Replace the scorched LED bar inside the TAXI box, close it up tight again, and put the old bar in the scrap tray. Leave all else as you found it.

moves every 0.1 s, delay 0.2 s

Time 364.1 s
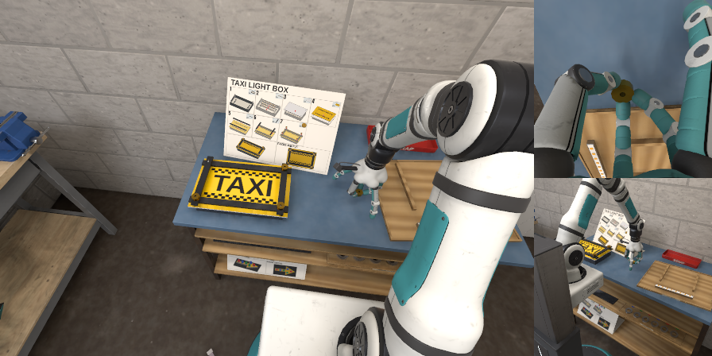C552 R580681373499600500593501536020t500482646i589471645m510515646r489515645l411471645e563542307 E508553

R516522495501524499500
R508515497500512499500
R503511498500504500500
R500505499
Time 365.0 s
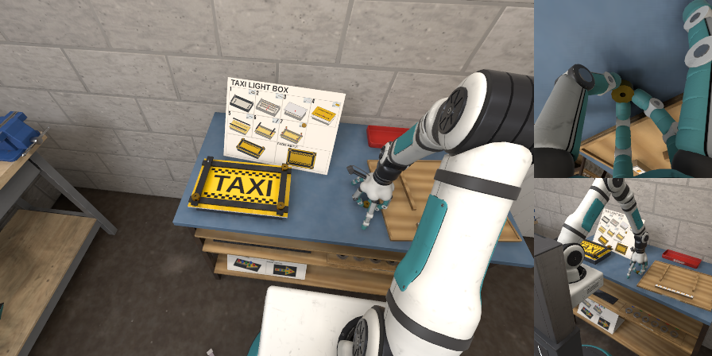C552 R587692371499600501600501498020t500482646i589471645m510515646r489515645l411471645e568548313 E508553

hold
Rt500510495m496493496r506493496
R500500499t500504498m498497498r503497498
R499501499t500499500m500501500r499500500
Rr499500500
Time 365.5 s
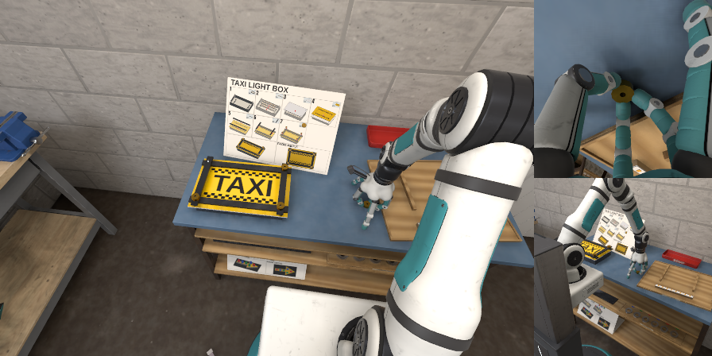C552 R588692371499600500600501498021t500482646i589471645m511515646r490516646l411471645e568548312 E508553

Rt500499500m501500500r499500500
Rt500499500m501501500r499501500
Rt500497500i504499498m502502500r498502500l496499498
Rt500495500m503504500r497504500
Rt500494501i504499498r496504501
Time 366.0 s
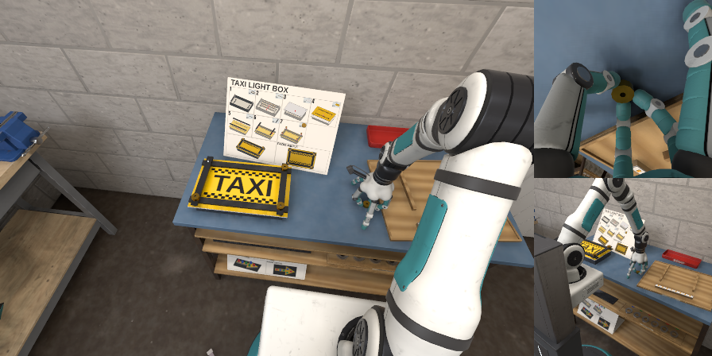C552 R587692371499600501600501498024t500481645i590471645m511517645r489517645l411471644e568548313 E508553

Rm503504501l498499499
Rt500496501r497503501
R500496499t500496501m502502501
R499488498t500495502i506498497m504503502r496504502l494498497
R490477498500502500500t500501500i519494486m500499500r500500501l480494487
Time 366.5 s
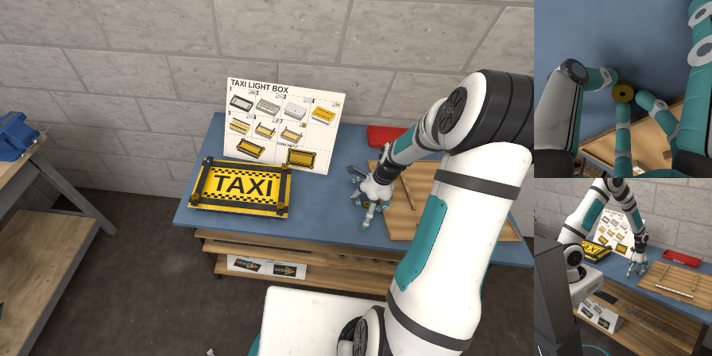C552 R587692371499600500600501498033t500476646i593470643m514520645r486520645l407470643e568548312 E508553

R479467498500504500500t500500501i518494486m500501500r499501500l481494487
R468460499500505500500t500501500m499499500r501499500
R462457499500506500500t500506497i503499498m497496498r503496498l498499498
R457463498499506500500t500501499i502499499m500499500r501499500l499499499
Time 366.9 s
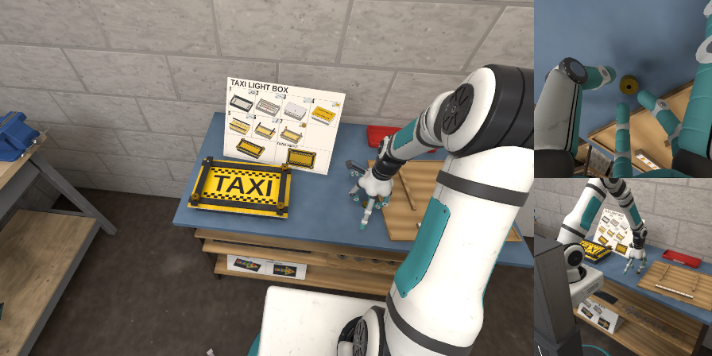C552 R581682371500600501600500494037t500474647i610464632m515521646r484522646l389464631e561541304 E508553

R454472498499506500500t500499501
R453484498499506501500
R454493498500505501500t500499501
R455498498500505501500i501500499
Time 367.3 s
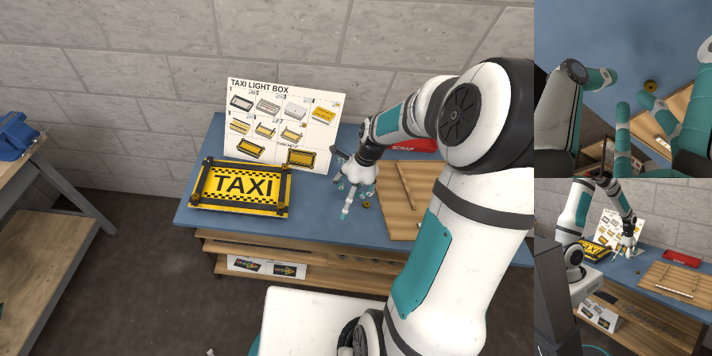C552 R562668371501600500599500485034t500475646i612463630m515520646r485520646l387463629e553535296 E508553

R456499498500505501500
R456499498500505501500
R456499497500505500500i502499498
R455499498500504500500
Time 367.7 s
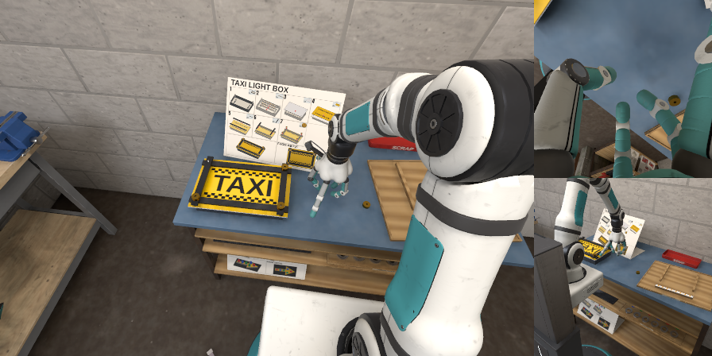C552 R543667370500600500597500478034t500475647i611464631m515520646r485520646l387463629e546535296 E508553

R455500498500504501500
R456500498500505501500i501500499
R456500497500505501500
R456499498500505501500
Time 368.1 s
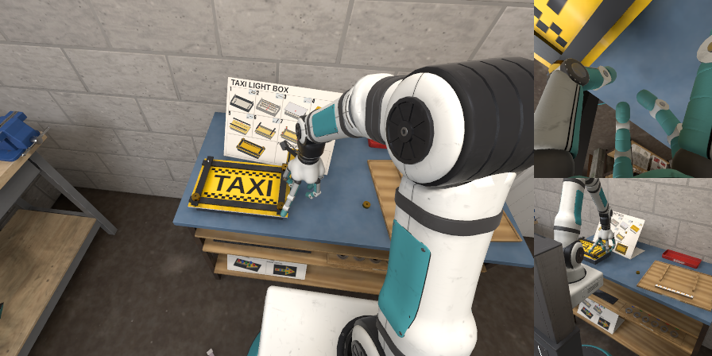C552 R523667370500600500596499471034t500475647i613463629m515520646r485520646l387463629e539536297 E508553

R456499498500505501500
R456499498500504500500
R456499498500504500500
R456499498500505501500
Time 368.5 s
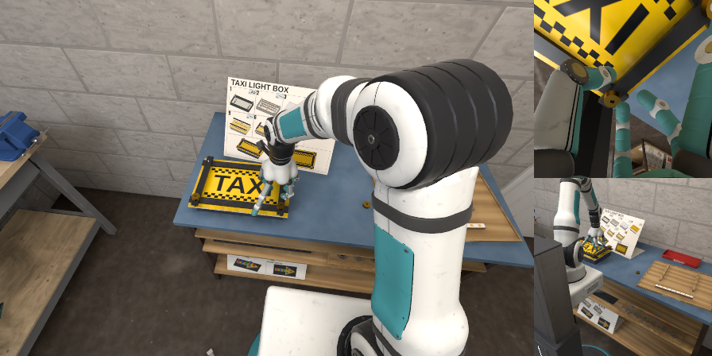C552 R504667370500600499593499464034t500475647i611464631m515520646r485520646l387463629e532538298 E508553

R456499498500505501500
R456500498501505501500
R455500498501505501500
R456499497500504500500
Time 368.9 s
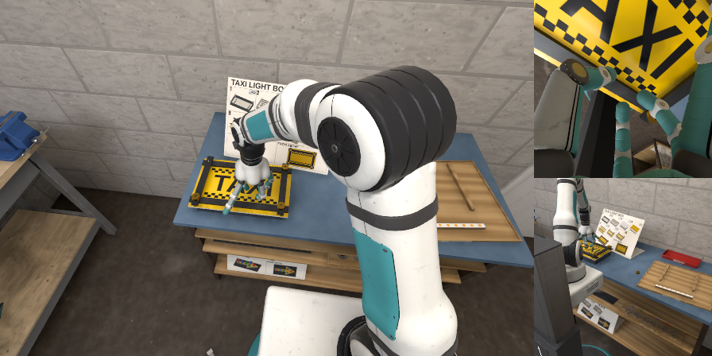C552 R485667369501600500591499458034t500475647i611464631m515520646r485520646l387463629e523542300 E508553

R456499498500504500500
R456499498500505501500
R456499498500505501500
R457499497500505501500
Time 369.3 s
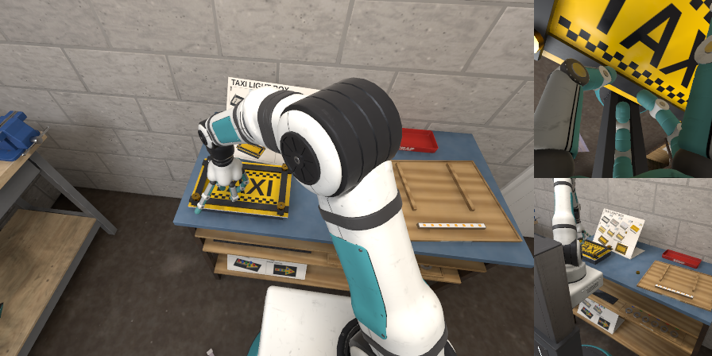C552 R465668369501600500587499452034t500475647i611464631m515520646r485520646l387463629e514547302 E508553

R457499498500504501500
R465499498500503500500
R476499498501503500500
R488499499
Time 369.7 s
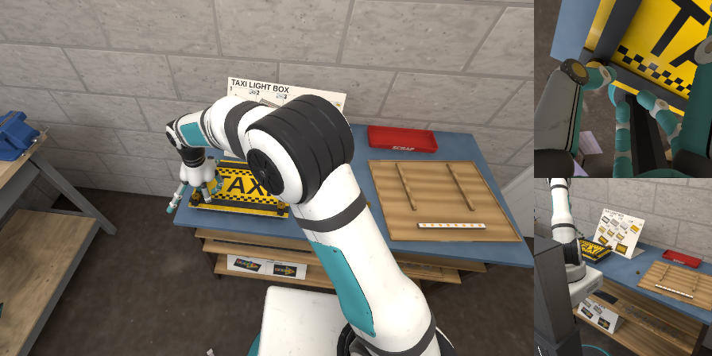C552 R447667369501600499584499446034t500475647i611464631m515520646r485520646l387463629e505554304 E508553

hold
R501499499
hold
hold
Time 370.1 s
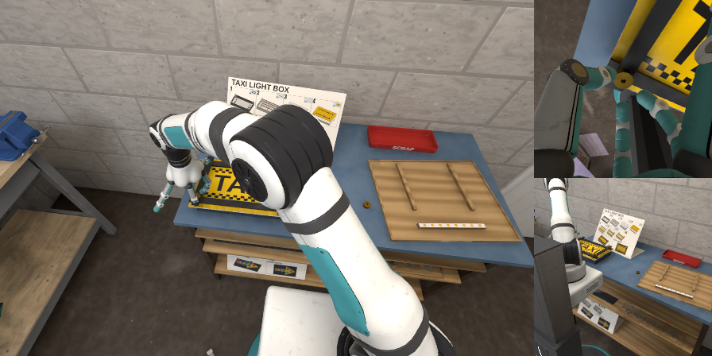C552 R442668369501600500583500444034t500475647i611464631m515520646r485520646l387463629e504555304 E508553

R501502499
R501508499499500501500
R502511499
R501510499
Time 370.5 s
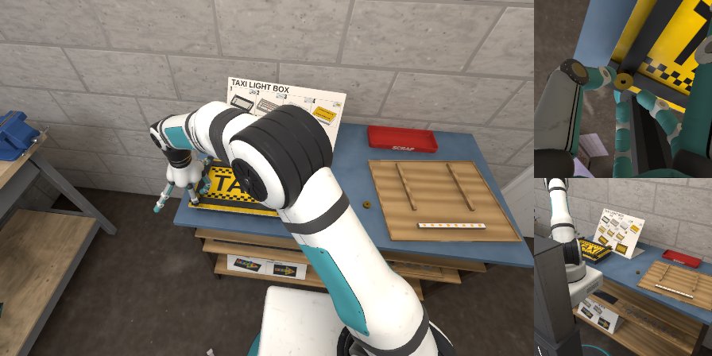C552 R442669369500600500583500444034t500475647i611464631m515520646r485520646l387463629e503556305 E508553

R501507498
R501506498
R501504499
hold
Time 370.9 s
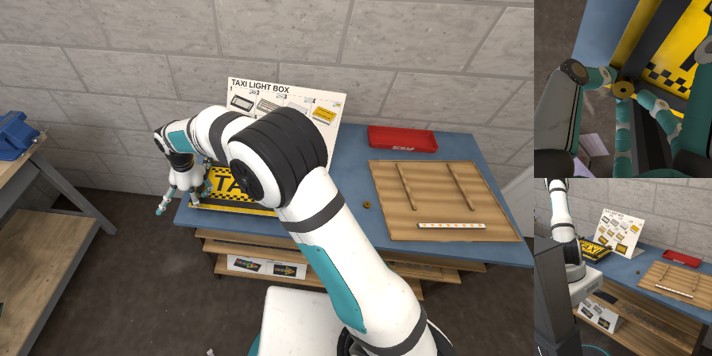C552 R442673369500600499583500444034t500475647i611464631m515520646r485520646l387463629e503557306 E508553

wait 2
Rt500503500m499499501r501499501
Rt500506500m497497501r502497501
Rm497496500r503496500
R501499499501499500500t500506500m496495500r504495500
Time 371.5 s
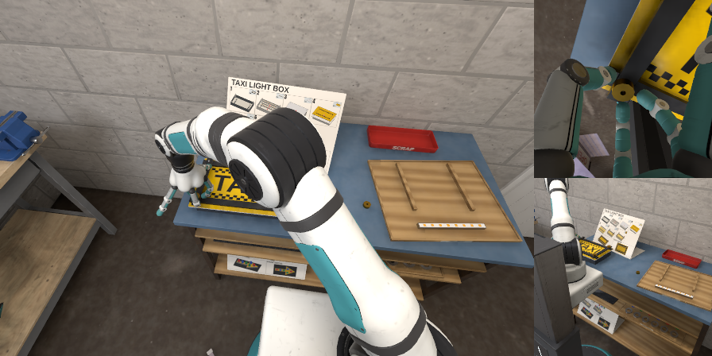C552 R442674369500600499583500444033t500476647i611464631m515520647r485520647l387463629e503558306 E508553

Rt500506500m496495500r504495500
R501498498500499500500t500501500m497495500r502498500
R501499499500496500500t500510494i501500499m495493495r505493495
R501500499500493500500t500526481i499500501m486481484r514481485l503501503
